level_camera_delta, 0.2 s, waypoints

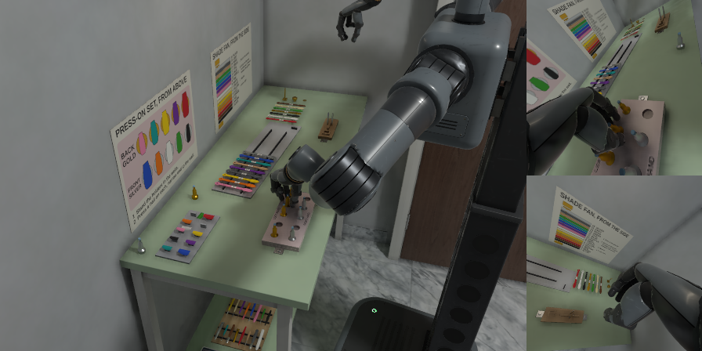R 294 438 1565, 1 100 0, -75 0 66, 22, tips 17 28 124, 25 66 125, 6 66 124, -13 40 66. L 70 752 1047, 3 100 6, 48 4 -88, 23, tips 17 -27 124, 25 -67 125, 6 -66 125, -13 -41 65. Base. Camera 790, 0 54 84, 100 0 0

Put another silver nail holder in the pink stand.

R500500500500500500501t500499500i500500500m500500500r500500500 L500490500500503500501t500501500i500500500m500500500r500500501 B500500500
